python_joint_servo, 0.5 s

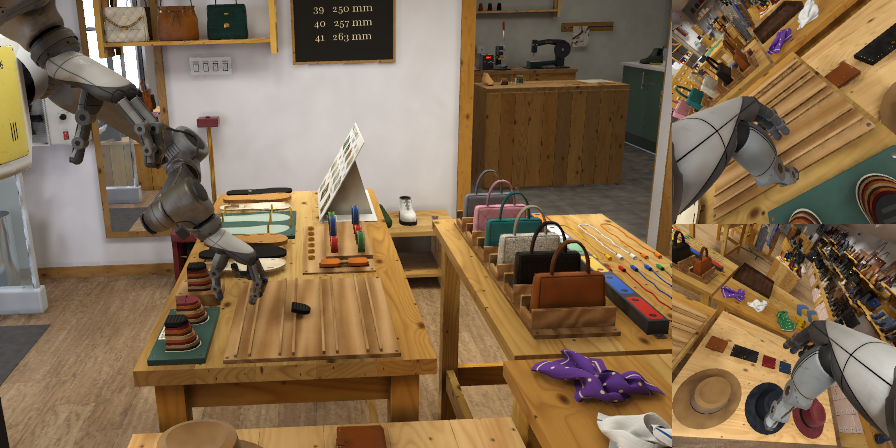R joints 59 69 -25 122 -111 99 -124, 529 -240 1337, 0 0 -100, 100 0 0, 104, tips 9 -10 133, 25 112 135, 7 113 135, -11 113 131. L joints 32 47 -73 119 12 -84 97, 517 185 946, -9 -2 -100, -96 -26 9, 55, tips 13 -15 134, 26 -86 136, 7 -86 136, -11 -43 71. Torso joints 933. Base. Camera 1045 -1108 1521, -22 93 -29, 97 22 -3
right.servo_j([1.025, 1.203, -0.438, 2.138, -1.933, 1.725, -2.171])
right.gripper.move(0.104)
right.move_thumb(0.009, -0.010, 0.133)
right.move_index(0.025, 0.112, 0.135)
right.move_middle(0.007, 0.113, 0.135)
right.move_ring(-0.011, 0.113, 0.131)
left.servo_j([0.566, 0.822, -1.270, 2.079, 0.201, -1.471, 1.687])
left.gripper.move(0.055)
left.move_thumb(0.013, -0.015, 0.134)
left.move_index(0.026, -0.086, 0.136)
left.move_middle(0.007, -0.086, 0.136)
left.move_ring(-0.011, -0.043, 0.071)
torso.move(0.933)
base.move(0.000, 0.000, 0.000)

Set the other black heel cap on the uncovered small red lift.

right.servo_j([1.025, 1.204, -0.438, 2.139, -1.933, 1.725, -2.170])
left.servo_j([0.650, 0.897, -1.211, 1.801, 0.424, -1.176, 1.509])
left.gripper.move(0.054)
left.move_thumb(0.013, -0.016, 0.134)
left.move_middle(0.007, -0.087, 0.136)
